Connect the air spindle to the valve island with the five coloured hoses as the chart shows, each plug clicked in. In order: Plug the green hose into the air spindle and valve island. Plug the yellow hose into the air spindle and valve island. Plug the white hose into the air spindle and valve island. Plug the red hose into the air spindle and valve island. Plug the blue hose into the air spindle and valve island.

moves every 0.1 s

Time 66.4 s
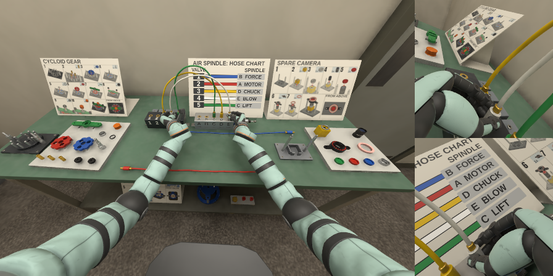C548 R528610388441528576579502561010t513528604i518550606m503551605e566610274 L454610390511530595599497489010t513473604i520451606m504450606e444610279

Rt500499500i500501500m500501500 Lt500501500m501499500
Rt500499500i500502500m500502500 Lt500501500i500498500m500498500
Rt500498500i500502500m500502500 Lt500502500i500498500m500498500
R500498499t500495500i500506500m500506500 Lt500503499i500497499m500496499
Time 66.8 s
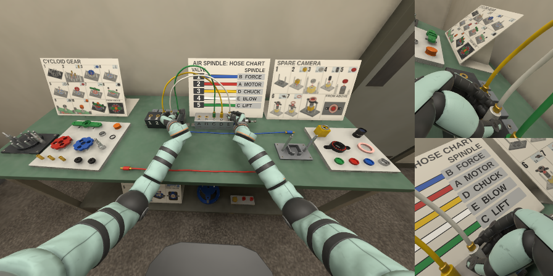C548 R528610387441528575579502561016t513525604i518554606m503554605e566610274 L454610390511530595599497489016t513476604i519448606m505447606e444610279

Rt500495500i500505499
Rt500497500i500503499m501503500 Lt500501500i500498500m500497500
hold
Lm500497501
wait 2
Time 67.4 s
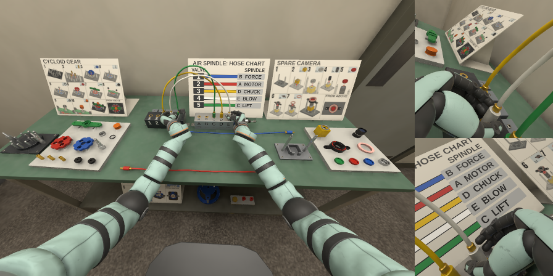C548 R528610388441528575579502561024t513521604i518558605m503558605e566610274 L454610390511530595599497489019t513477604i519445606m505446605e444610279

R504496493 L499496492
R509493487 L498493484m501497502e494507491
R512488480499499497500 L497488477498502503500t500499500i500499500m500499501
R513483476498497494500 L495483472496505506500i499499499m499501499
